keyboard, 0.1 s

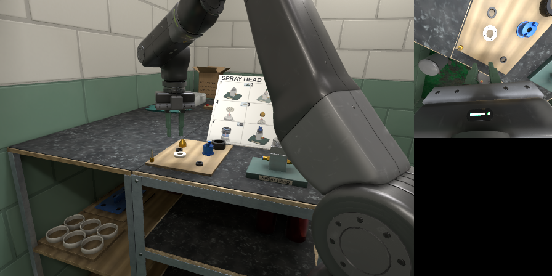R -90 215 743, 1 100 0, 96 -1 28, 24. Base. Camera 1237, 1 30 96, 100 -3 0

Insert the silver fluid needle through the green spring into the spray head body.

> a19 f6 w2
